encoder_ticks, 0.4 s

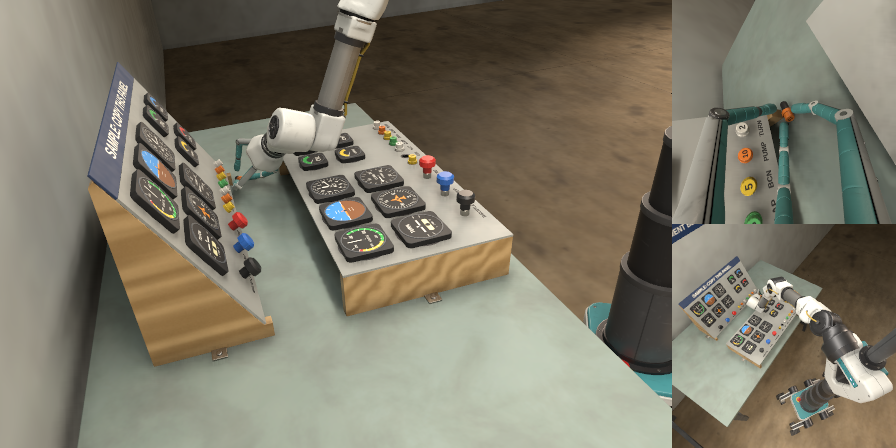R joints 40 76 -119 58 53 -46 -29, 97 -967 827, -39 -69 -60, 30 53 -80, 26, tips 0 -20 199, 17 10 199, -17 10 199. Torso joints 512. Base. Camera 1108 -332 1392, -79 -31 -53, -32 94 -8
2498,2908,697,2709,2656,1520,1717,26,0,-20,199,17,10,199,-17,10,199,512,0,0,2048

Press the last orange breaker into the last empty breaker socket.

2469,2874,693,2655,2686,1549,1710,27,0,-20,199,17,10,199,-17,10,199,512,0,0,2048
